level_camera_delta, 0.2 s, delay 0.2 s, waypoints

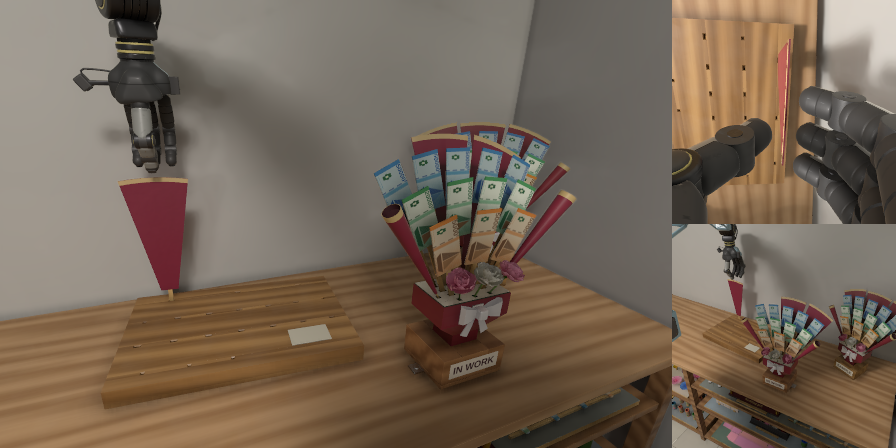R -359 125 722, -3 100 9, -29 -9 95, 19, tips 0 -22 176, 30 20 178, 0 20 177, -30 20 178. Base. Camera 490, 1 33 94, 100 -3 0

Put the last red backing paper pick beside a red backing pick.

R495504501501500501501t500499500i500500500m500500500r500500500 B500500500
